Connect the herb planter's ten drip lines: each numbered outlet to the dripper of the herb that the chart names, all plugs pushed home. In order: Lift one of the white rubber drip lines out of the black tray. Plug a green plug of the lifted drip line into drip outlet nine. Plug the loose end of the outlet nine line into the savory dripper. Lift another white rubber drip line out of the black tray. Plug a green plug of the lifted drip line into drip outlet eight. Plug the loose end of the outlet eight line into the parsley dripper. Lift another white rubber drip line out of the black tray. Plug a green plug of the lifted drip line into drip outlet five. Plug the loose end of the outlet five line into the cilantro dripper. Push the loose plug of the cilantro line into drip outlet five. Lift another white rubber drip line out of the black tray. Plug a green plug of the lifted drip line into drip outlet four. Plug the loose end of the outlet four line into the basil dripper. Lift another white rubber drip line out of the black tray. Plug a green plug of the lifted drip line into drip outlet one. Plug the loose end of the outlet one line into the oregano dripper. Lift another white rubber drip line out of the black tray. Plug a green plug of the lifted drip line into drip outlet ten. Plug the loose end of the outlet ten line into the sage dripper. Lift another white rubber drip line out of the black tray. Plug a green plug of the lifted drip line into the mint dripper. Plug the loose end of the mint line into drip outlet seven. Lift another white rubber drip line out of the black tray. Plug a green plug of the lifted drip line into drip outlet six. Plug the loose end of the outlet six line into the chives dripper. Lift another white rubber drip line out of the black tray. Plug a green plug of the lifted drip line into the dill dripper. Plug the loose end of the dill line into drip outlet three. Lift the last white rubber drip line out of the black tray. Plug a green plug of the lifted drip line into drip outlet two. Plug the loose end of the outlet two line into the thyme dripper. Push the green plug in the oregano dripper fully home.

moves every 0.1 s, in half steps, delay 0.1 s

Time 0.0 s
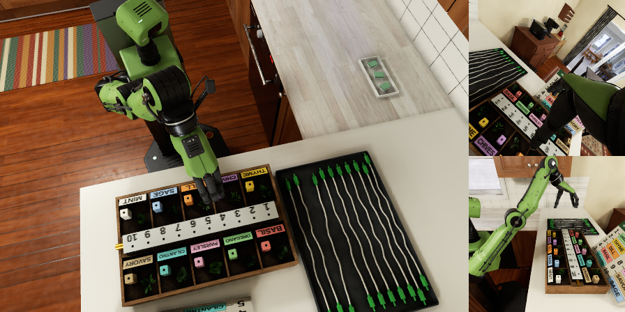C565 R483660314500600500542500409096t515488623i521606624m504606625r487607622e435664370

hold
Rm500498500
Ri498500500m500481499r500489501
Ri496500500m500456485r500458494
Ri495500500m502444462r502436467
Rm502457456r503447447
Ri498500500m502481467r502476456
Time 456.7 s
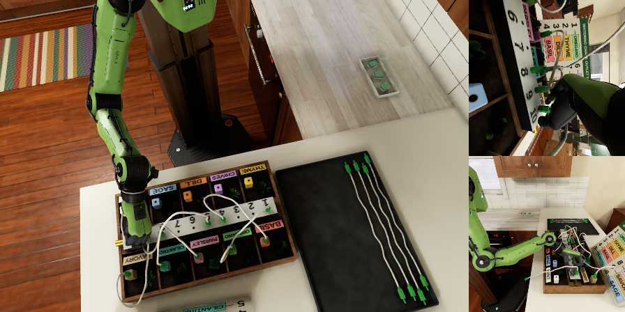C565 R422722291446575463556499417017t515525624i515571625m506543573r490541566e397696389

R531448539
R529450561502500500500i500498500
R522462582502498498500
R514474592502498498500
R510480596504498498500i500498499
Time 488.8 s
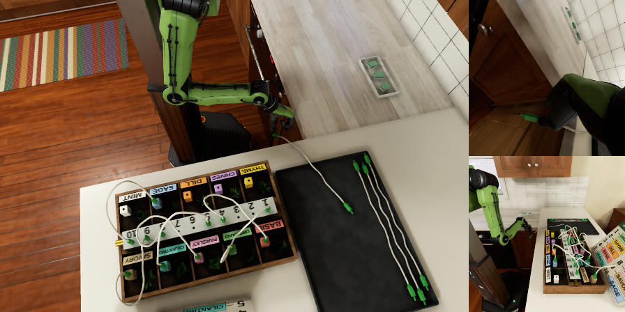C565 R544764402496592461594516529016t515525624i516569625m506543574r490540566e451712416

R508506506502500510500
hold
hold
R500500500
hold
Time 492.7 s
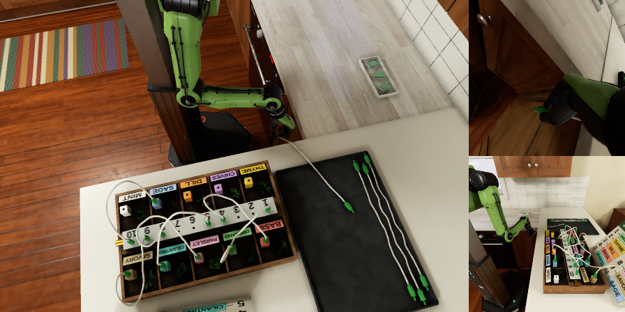C565 R539771399471590468592535516002t515534625i516559626m506543574r490540566e460713413

R508446498498500500500t502513495i502488495m500500497r500500497
R510420498t502518493i503482493
R508404498496500500500m500500497r500500497
R508398498496500492500t502518494m500500497r500500497
R512402496496500484500t502517494m500500497
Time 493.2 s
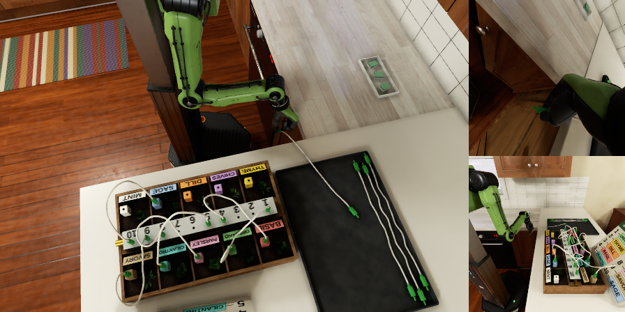C565 R541752399472590466593535515000t515536624i516558625m506543571r490540563e462713411

R522420496495498474500i503483493m500500497r500501497
R532440493495496468500
R534454495495494464500m500500497r500501497
R536460495495494462500
R534462499497494464500
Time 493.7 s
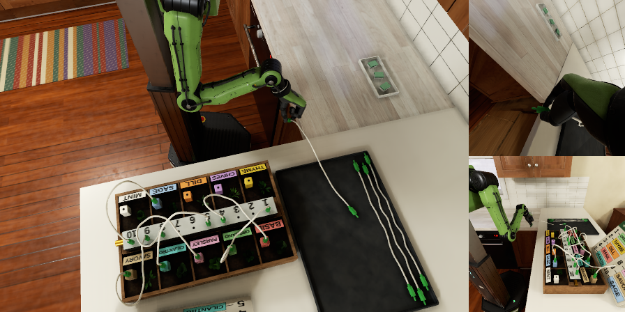C565 R549735398497592462598510516000t515535624i517558625m507544567r490541558e459712407

R532458501497492464500m500500497r500501498
R530454505497492462500
R528450507497490462500
R524448511499490464500t503517494m500501499r500501499
R524444515499490464500
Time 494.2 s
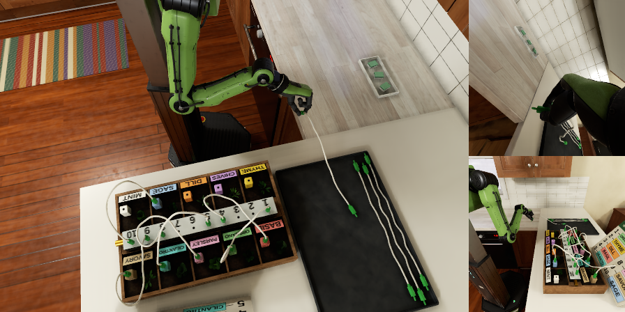C565 R559722398530586460595478524000t515535624i517558625m507544563r490542556e453710404

R522444517499490464500
R522442519499490464500
R520440520499490464500
R518438522499490464500
R516436522499490464500
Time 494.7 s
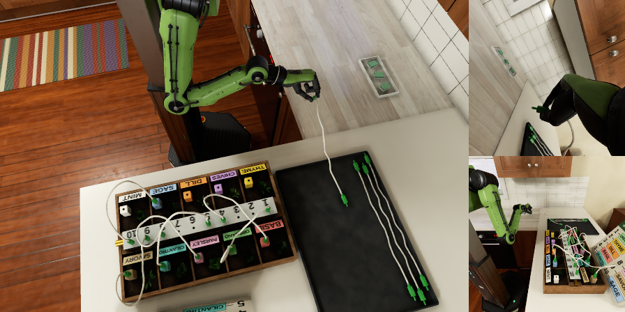C565 R566706403560571464580449532001t516535624i517558625m507545563r489543556e450710405

R515434524501492462500
R513434524499492462500
R510432522499494462500
R508432518499496464500
R506432516499496462500
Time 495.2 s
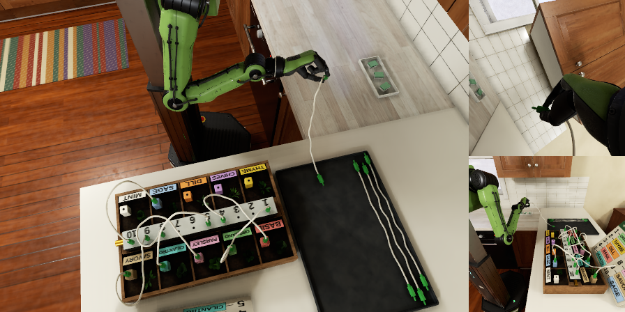C565 R570688409582547468556426537001t516535624i517558625m507545563r489543556e450711410

R502432516499498462500
R498432514499500462500
R492432512497502462500
R486436510497502464500
R476442509499502464500
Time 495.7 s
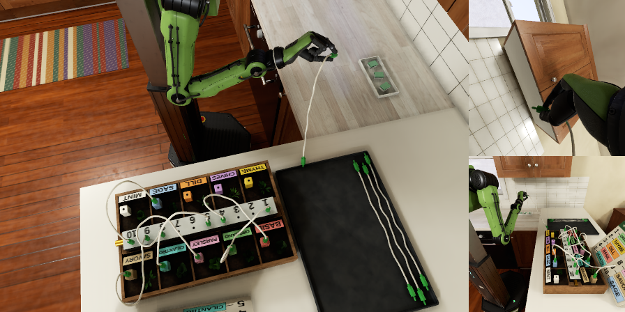C565 R570669413593516468528413539001t516535624i517558625m507545563r489543556e452712417

R464456507499504466500
R450500507500504480500
R440546507500502498500
R442576507500500516500
R448586505501498526500
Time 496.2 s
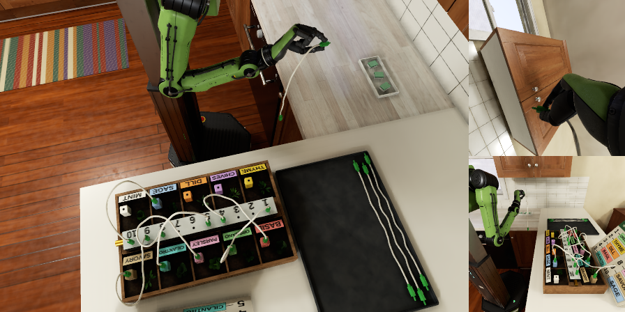C565 R558668415594501465515409539001t516535624i517558625m507545563r489543556e437708423

R452586505501498530500
R454582505503498530500
R458566505503498524500
R462550505500498520500
R478528503500498512500
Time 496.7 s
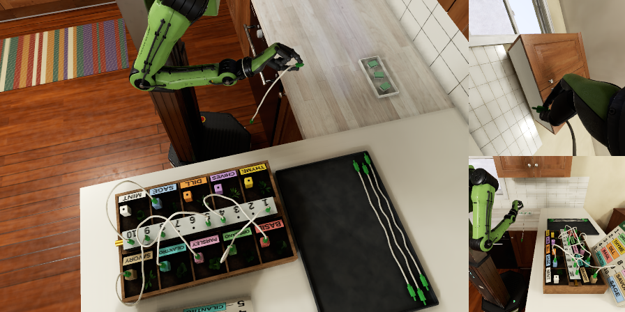C565 R546689417592524467536415538001t516535624i517558625m507545563r489543556e419698423

R494510500
hold
hold
hold
hold
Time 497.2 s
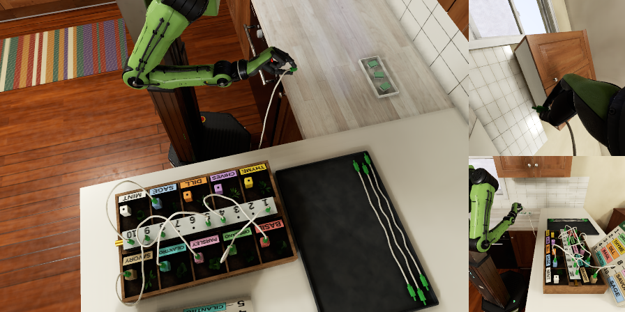C565 R544691417591527468538416538001t516535624i517558625m507545563r489543556e418698423

hold
R500500500
hold
hold
Rt503518494
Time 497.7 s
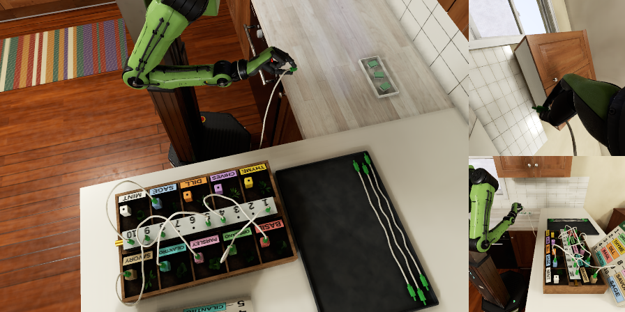C565 R544691417591527468538416538001t516535624i517558625m507545563r489543556e418698423

hold
B500500499
B500500492
B500500482
B500500471
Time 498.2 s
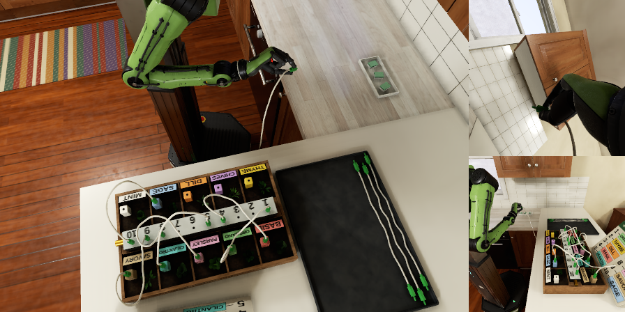C565 R543691416590527467539416538001t517535624i517558625m507545563r489543556e417698423

B500500462
B500500452
B500500444
B500500436
R498500500500502500500 B500500431
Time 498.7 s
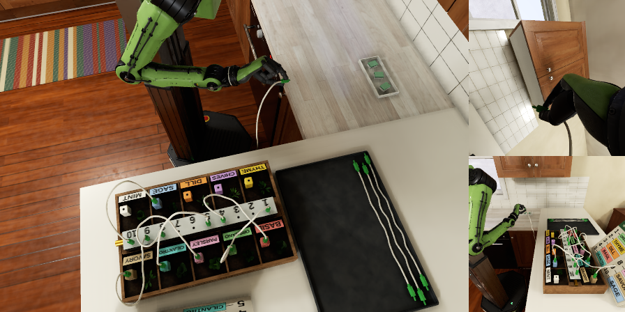C565 R533691402584527452545416531001t517535624i517558625m507545563r489543556e409698431

B500500426
B500500422
B500500418
B500500417
B500500417
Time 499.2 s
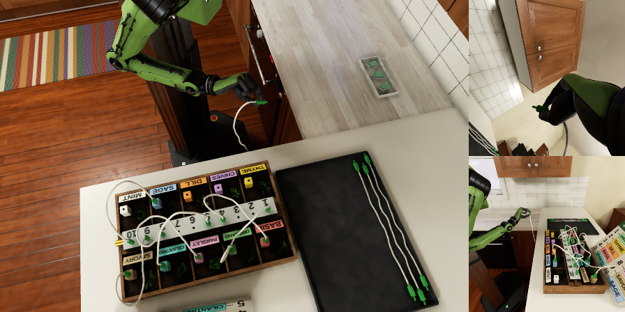C565 R511691383566527430552416517001t518535624i517558625m507545563r489543556e401698447

B500500418
B500500420
B500500424
Rt500518493 B500500429
B500500435
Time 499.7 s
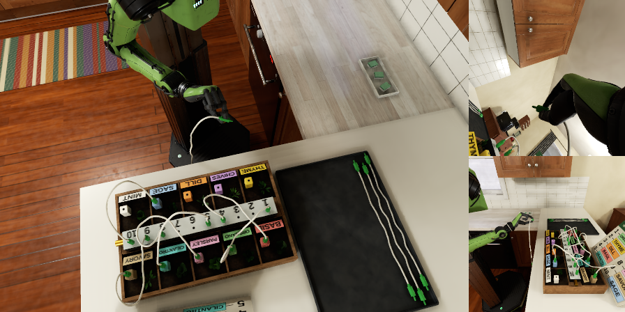C565 R484691370543527414554416501001t518535624i517558625m507545563r489543556e397698463

B500500443
B500500451
B500500459
B500500469
B500500479
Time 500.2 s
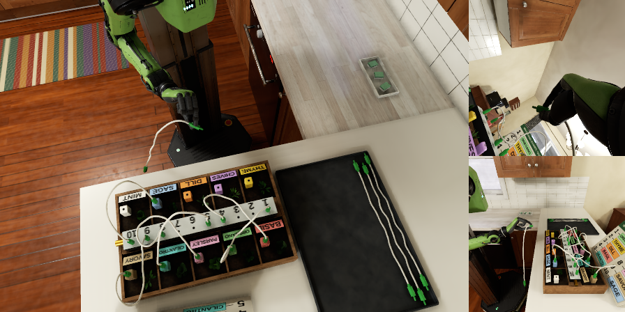C565 R465691367527527407553416491001t517535624i517558625m507545563r489543556e397698473

B500500489
R502500498
hold
R502500500500498500500
hold
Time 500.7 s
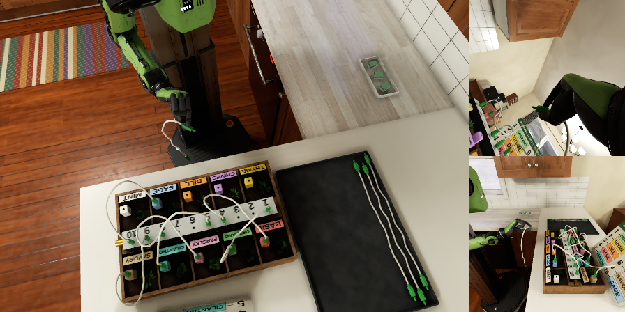C565 R462691366524527407553416489001t517535624i517558625m507545563r489543556e397698474

hold
hold
hold
hold
hold
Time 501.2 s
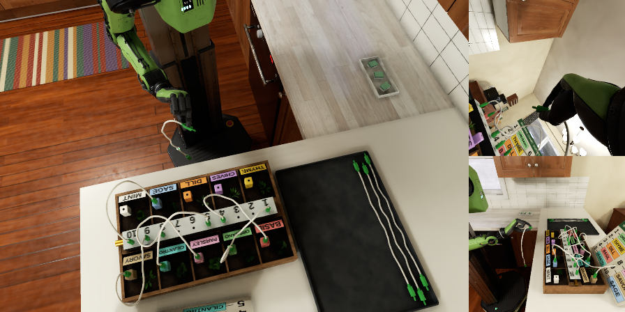C565 R462691366525527407553416490001t517535624i517558625m507545563r489543556e396698474

hold
hold
hold
hold
hold
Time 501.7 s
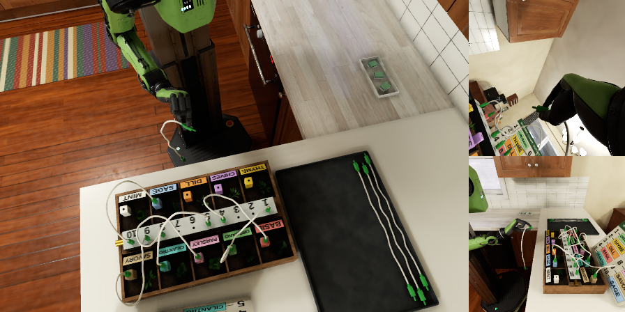C565 R462691366525527407553416490001t517535624i517558625m507545563r489543556e396698474

hold
hold
R492518514504498508500
R485538528510494518500
R479548536513490524500
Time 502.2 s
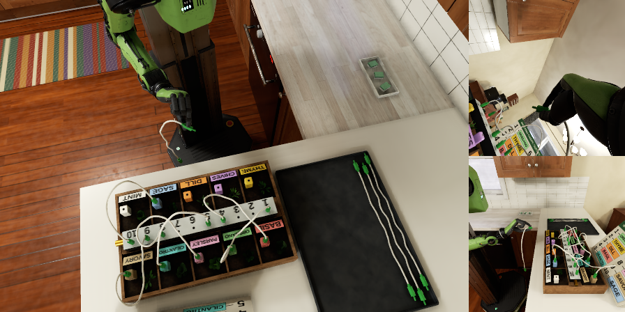C565 R461694368525530408556418489001t517535624i517558625m507545563r489543556e392695475

R479550536515486528500
R481550530515482528500
R483548524515480528500
R484546518515480528500
R484540512515480528500
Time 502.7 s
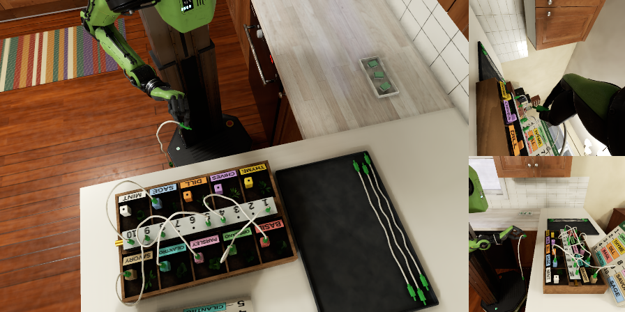C565 R456708377528548417576436489001t517535624i517558625m507545563r489543556e373685470

R484536502513480528500
R482534494513480530500
R482532484513482530500
R479526476511484532500
R477520465507486534500
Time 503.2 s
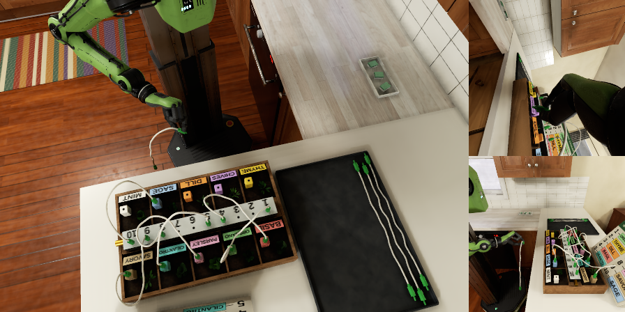C565 R452717376527565429591459498001t517535624i517558625m507545563r489543556e357676447

R475512451503490534500
R471500437499494536500
R468488425497500536500
R470476417493506532500
R472466413489510528500
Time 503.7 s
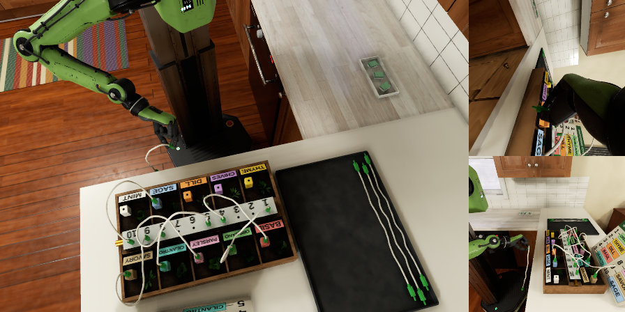C565 R443718360510572431599489503001t517535624i517558625m507545563r489543556e350662416

R476456413486518520500
R478452416488524512500
R480458430490530500500
R483470442494532492500
R479484452496534488500
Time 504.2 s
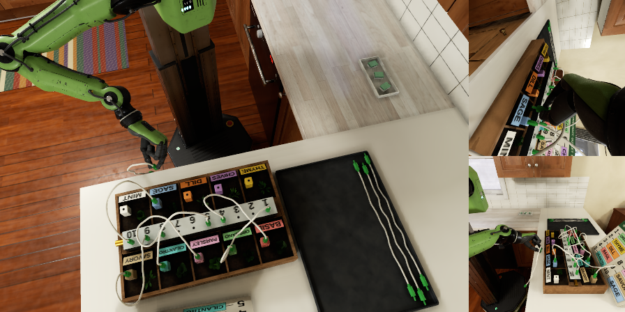C565 R436707339488566426599500483001t517535624i517558625m507545563r489543556e352656403

R477494457498534488500
R471500455500536490500
R463502451500536494500
R455502447500536496500
R449504447500536498500
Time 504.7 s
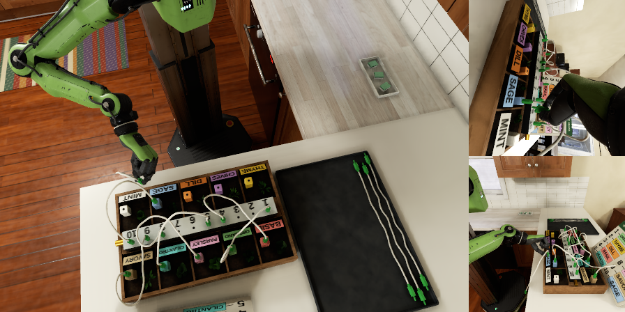C565 R426707327470567432588491453001t517535624i517558625m507545563r489543556e355666405

R445508447500536500500
R445516451500536502500
R455530457502530502500
R469542467504520502500
R486540480506510502500
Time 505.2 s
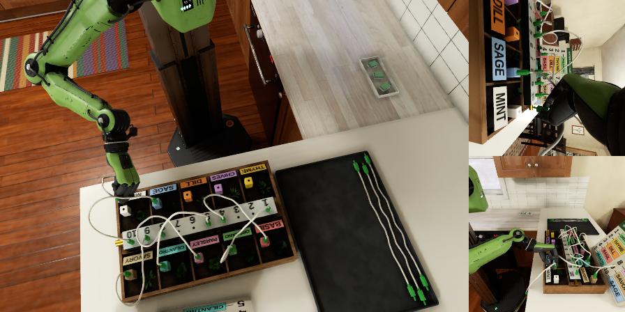C565 R412712315452568445570492429001t517535624i517558625m507545563r489543556e362678406

R498530490504504500500
R502516496
hold
hold
hold
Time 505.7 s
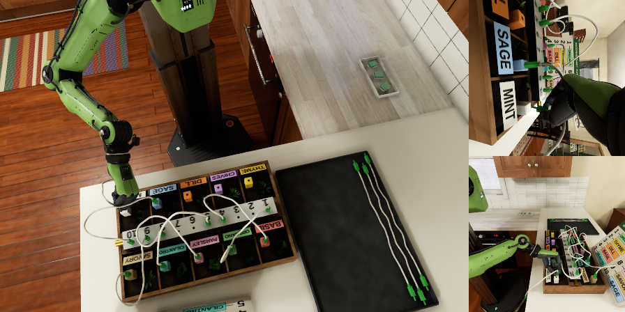C565 R411718313450569448568494427001t517535624i517558625m507545563r489543556e366682407

hold
hold
hold
hold
hold
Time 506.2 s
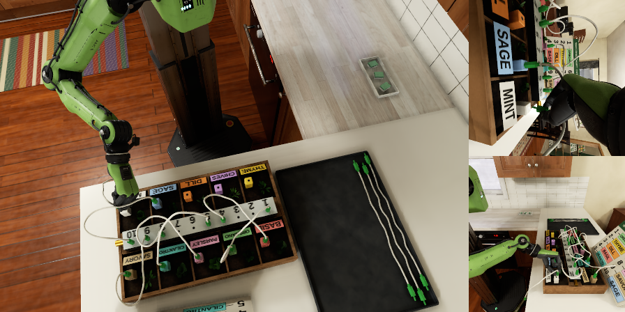C565 R411718313450569448568494427001t517535624i517558625m507545563r489543556e366682407

hold
hold
hold
hold
hold
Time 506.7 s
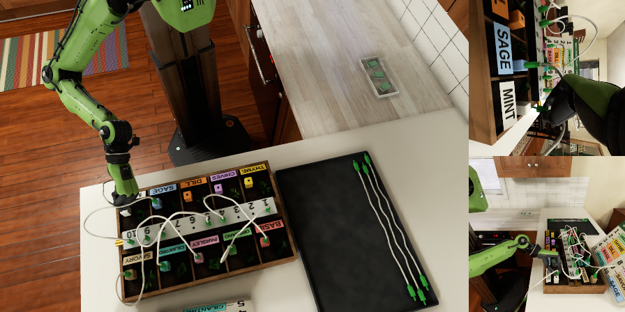C565 R411718313450569448568494427001t517535624i517558625m507545563r489543556e366682407

hold
R496502502
R494504502
R494504502
hold
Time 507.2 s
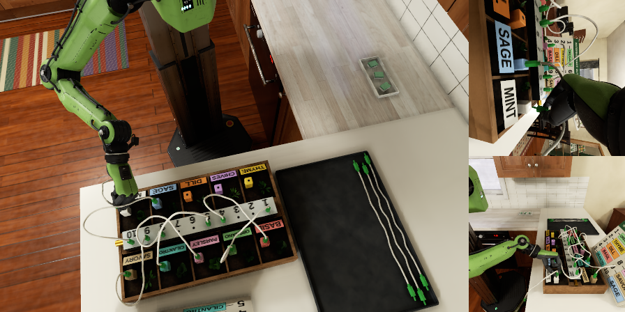C565 R410718314450569448568494427001t517535624i517558625m507545563r489543556e364681407

hold
hold
hold
hold
hold
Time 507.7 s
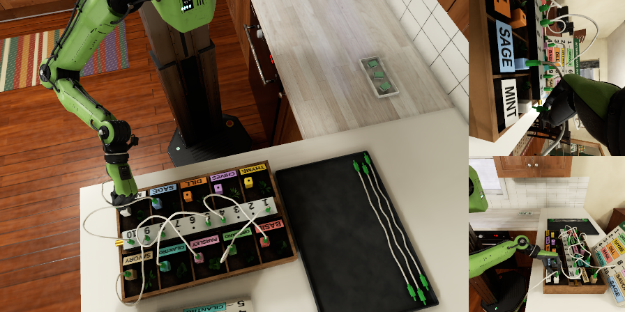C565 R410718314450569448568494427001t517535624i517558625m507545563r489543556e364681407

hold
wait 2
R502502500500500500500
R502506500
R500508500
R500508500
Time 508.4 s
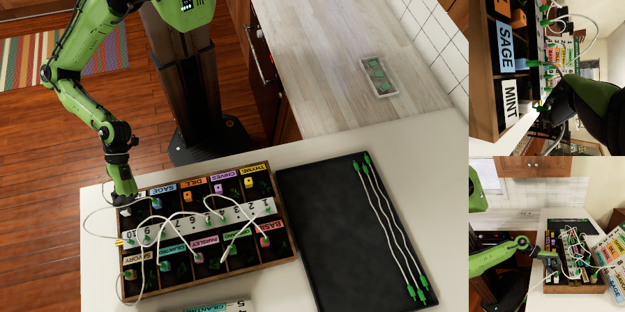C565 R410719314450570448568494427001t517535624i517558625m507545563r489543556e365682407

R502508502500500500500
R504506504500498502500
R508506504500496504500
R508506504502500502500
R508504502504506498500
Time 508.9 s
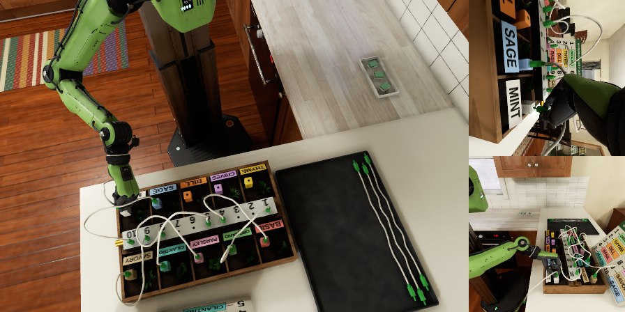C565 R411720314450569448569496428001t516535624i517558625m507545563r489543556e367684408

R504504500504512494500
R502504498504516492500
hold
R500504500502504498500
hold
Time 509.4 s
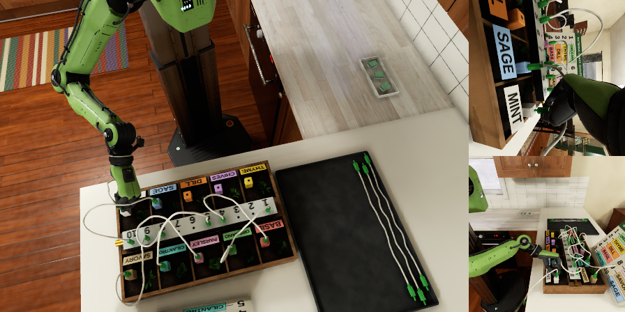C565 R412721314449573454563495422000t514536624i517558625m507545563r489543556e370687408

hold
hold
hold
hold
R498504504t504525489i504474488
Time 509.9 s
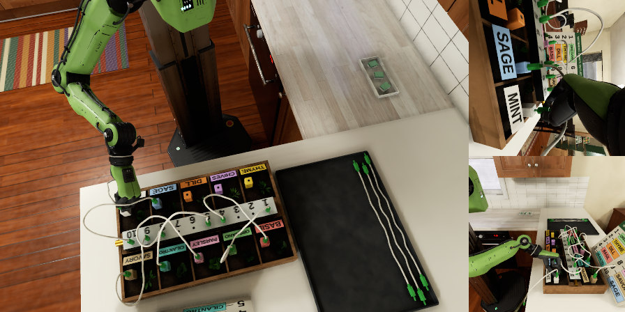C565 R412721314449573454563495422000t514536624i517558625m507545563r489543556e370687408

R494508506t505528487i505471486
R494510504t505529487i505471485
R494512504502502500500
R496516502i506470485
R496518502502500500500
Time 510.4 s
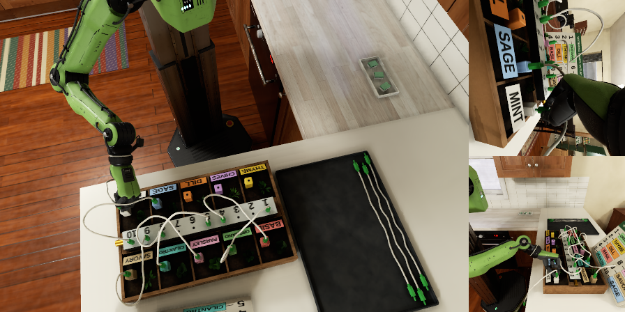C565 R411722315449573454563495422000t514537624i516558625m507545563r489543556e369687408

R496518504
hold
R494514502
hold
hold
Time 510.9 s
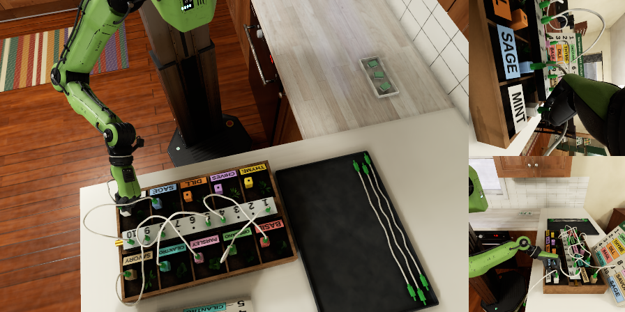C565 R411722315450573454563494423000t513537624i516558625m507545563r489543556e369687408

hold
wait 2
R494512502
hold
R494518502504502500500
R494522502
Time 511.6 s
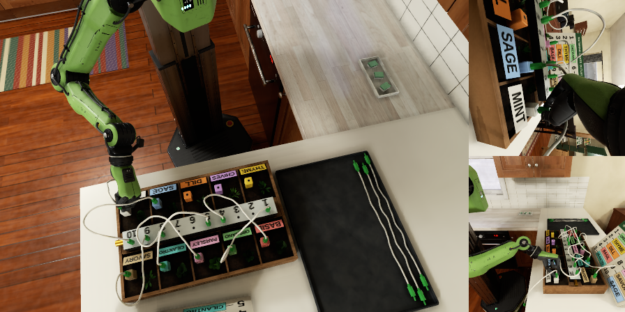C565 R411722315450573454563494423000t513537624i516558625m507545563r489543556e369687408

R492526504
R490526502
R490522502
R490522502504502502500
hold
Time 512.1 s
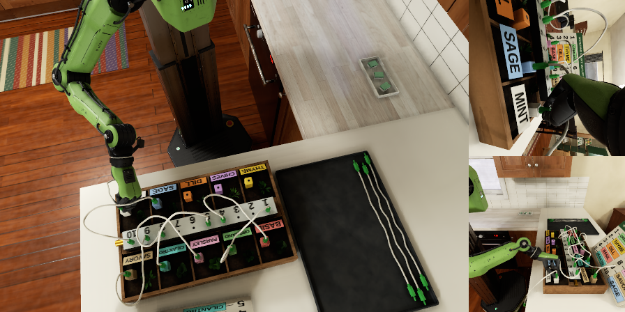C565 R412724315450574454563494423000t511538623i516559625m507545563r489543556e370688409

R492518502
R496506500502502502500
R498494500
R498494500
hold
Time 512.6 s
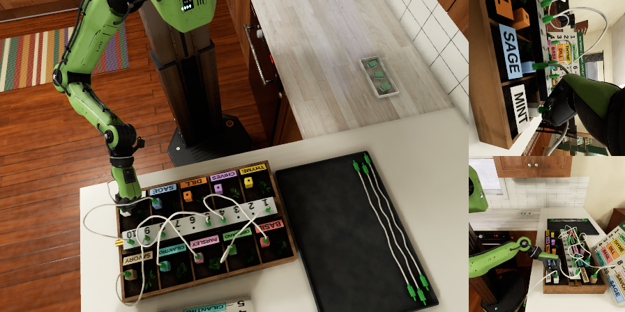C565 R411723315449574455563495422000t513537623i516558625m507545563r489543556e370688408

R500496504500500500500
hold
R500498502
hold
hold
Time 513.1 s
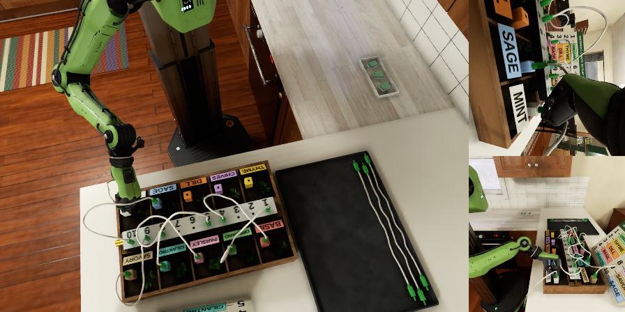C565 R411723314449574455563495422000t514537624i516558625m507545563r489543556e370687408

Rt505526489i505473487m500500501r500500501
Rt503511495i502487494m500498503r500498504
Rt502495500i500504499m500499507r500499505
Rt501489501i499510500r501497507
Rt501488501i499511500m500500505r501498507
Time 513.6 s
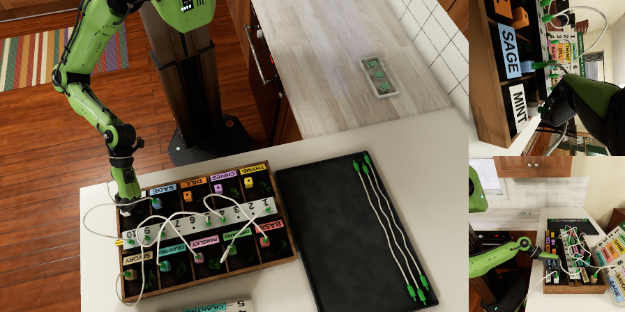C565 R411723315449573455563495422002t514534623i516560625m507543568r490542560e370687408

Rm499500504r500499505
Rt500497500i499502500r500500503
Rm500500503
hold
Ri500499500
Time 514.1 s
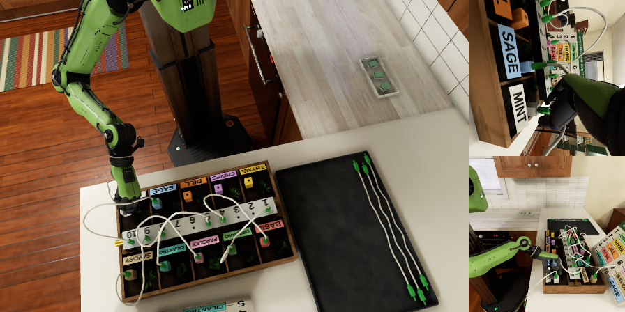C565 R411723315449573455563495422016t515525624i515569625m506543573r490540566e370687408

R506492506
R516476516
R525460533
R525450553
R518452574502502500500
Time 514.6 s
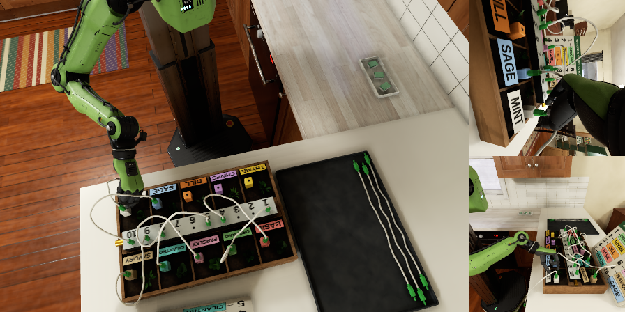C565 R416716321450574455563495422016t515525624i515569625m507543574r490540566e368686409

R508464590506502500500
R498478586510508506500
R492486568516516514500
R493498552522518517500
R503514544526510519500
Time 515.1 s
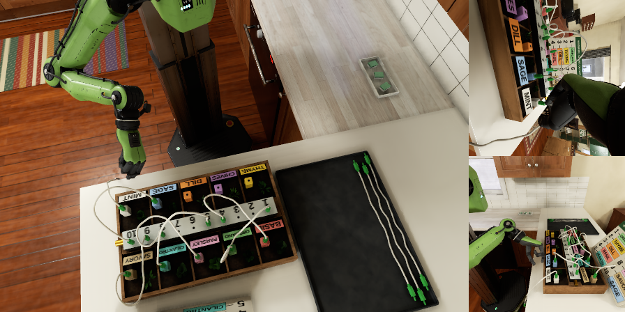C565 R415710341441574468556508417016t515525624i515569625m507543574r490540566e368687412

R509534540524494515500
R507552538516480512500
R501562536510470508500
R499564534504466504500
R499562534502464500500
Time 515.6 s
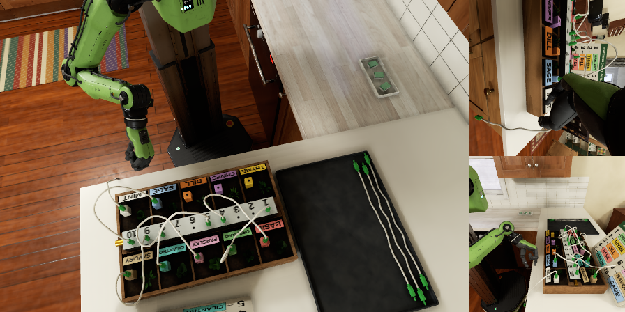C565 R416722351440572467568525431016t515525624i515569625m507543574r490540566e370691423

R499560534502464498500
R499556534502464498500
R495554536502462498500
R491554536502462498500
R489554534502464498500
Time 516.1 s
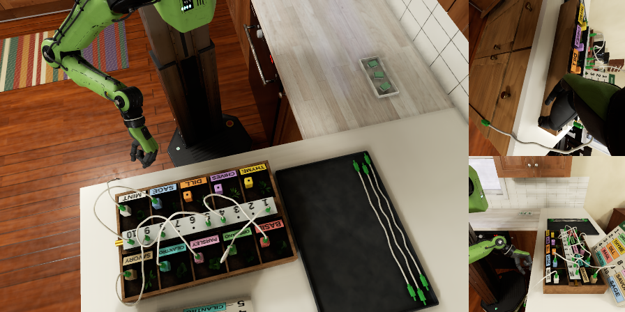C565 R416737359454574450587525458016t515525624i515569625m507543574r490540566e358679432

R485556532502464496500
R479560530500464494500
R471568529498466490500
R463576525494468486500
R452578519488472482500
